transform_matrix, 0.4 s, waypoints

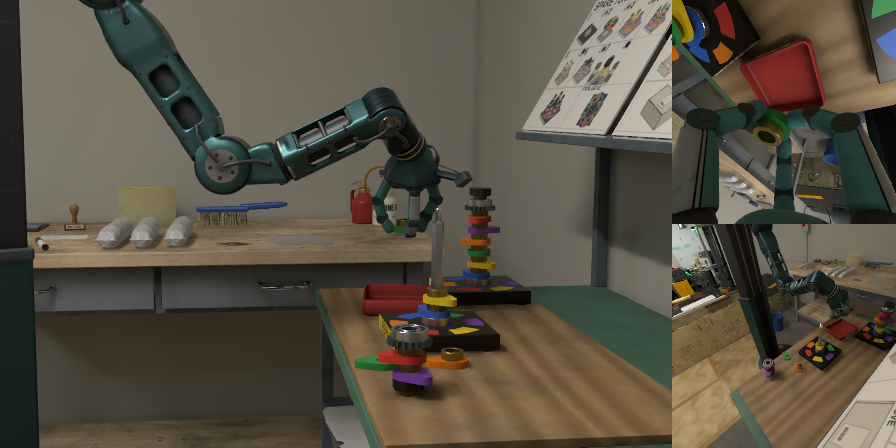R 570 -132 1046, 15 34 -93, -98 -7 -18, 33, tips 0 -31 152, 10 6 146, -27 16 152. Base. Camera -276 -1417 1250, 48 87 -13, 88 -48 0
matrix: 0.126 -0.981 0.146 0.570 -0.938 -0.071 0.339 -0.132 -0.323 -0.179 -0.929 1.046; gripper: 0.033; thumb: 0.000 -0.031 0.152; index: 0.010 0.006 0.146; middle: -0.027 0.016 0.152
base: 0.000 0.000 0.000

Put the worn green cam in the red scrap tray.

matrix: 0.174 -0.976 0.132 0.585 -0.930 -0.119 0.348 -0.084 -0.324 -0.183 -0.928 0.967; gripper: 0.018; thumb: -0.001 -0.010 0.143; index: 0.003 0.003 0.142; middle: -0.003 -0.003 0.138
